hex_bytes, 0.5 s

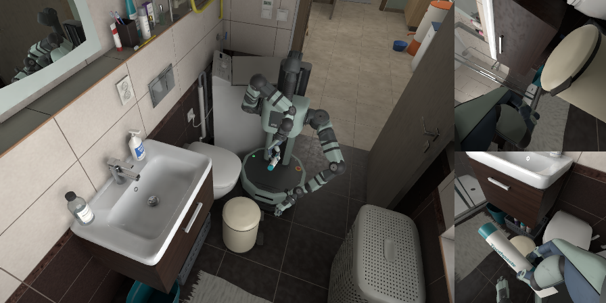R 270 1091 987, 25 78 -57, -87 44 23, 9, tips 13 26 105, 18 48 105, 3 47 105, -11 45 102. L 320 1501 890, -28 90 -33, 80 41 44, 0, tips 18 -37 68, 15 -40 104, 5 -37 62, -8 -34 56. Camera 1901, 1 72 69, 100 -1 0

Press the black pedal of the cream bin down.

7068FC9B2800800800FFF8008008008008008008008008008008008008508E7A01800800800FFF800800800800800800800800800800800800
